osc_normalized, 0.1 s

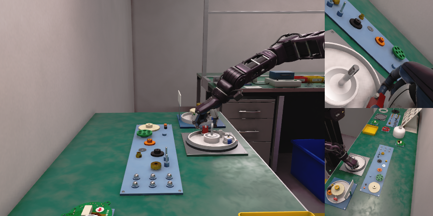R 448 -301 32, 0 0 -100, 98 21 0, 8, tips 14 24 91, 15 52 92, 5 37 52, -8 36 47, -19 36 42. Base. Camera 445 591 332, 16 -96 -24, -99 -16 -1

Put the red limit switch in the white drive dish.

[0.003, 0.001, -0.007, 0.000, 0.000, 0.000, 1.00, 0.000, 0.000, 0.000, 0.000, 0.000, 0.000, 0.000, 0.000, 0.000, 0.000, 0.000, 0.000, 0.000, 0.000, 0.000, 0.000, 0.000, 0.000]
